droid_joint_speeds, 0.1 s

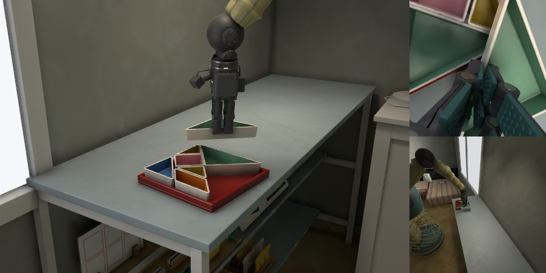R joints 137 14 19 108 -46 -39 5, 729 -181 97, 5 -7 -100, 60 -79 9, 4. Torso joints 613. Base. Camera 266 721 436, 47 -82 -34, -87 -50 0

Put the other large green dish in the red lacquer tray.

[0.07, -0.09, 0.26, 0.38, -0.38, 0.13, -0.36, 1.00, 0.003, 0.000, 0.000, 0.00]
